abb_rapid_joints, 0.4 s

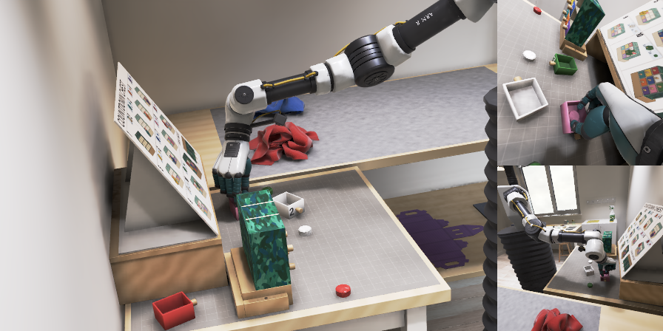R joints 23 51 51 79 -68 -65, 431 -589 37, 0 0 -100, 88 48 0, 13, tips 15 27 124, 15 68 126, 6 43 74, -10 41 65, -21 39 59. Torso joints 399. Base. Camera 1372 593 772, -58 -71 -40, -73 67 -11
MoveAbsJ [23.2,50.8,51.2,79.0,-67.9,-65.4], vmax, fine, tool0;
g_MoveTo 13.4;
Set_thumb [15.3,26.7,124.1];
Set_index [15.4,67.5,125.6];
Set_middle [6.5,42.6,73.7];
Set_ring [-10.0,40.5,65.1];
Set_little [-21.4,39.4,59.2];
Set_torso [399.2];
Set_base [0.0,0.0,0.0];

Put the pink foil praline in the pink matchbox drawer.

MoveAbsJ [20.1,53.3,56.9,81.2,-68.6,-62.1], vmax, fine, tool0;
g_MoveTo 13.7;
Set_thumb [15.4,26.5,124.1];
Set_index [15.4,67.4,125.2];
Set_middle [6.4,43.1,74.1];
Set_ring [-9.9,40.6,65.2];
Set_little [-21.0,39.4,59.5];
Set_base [-0.1,-0.2,0.0];
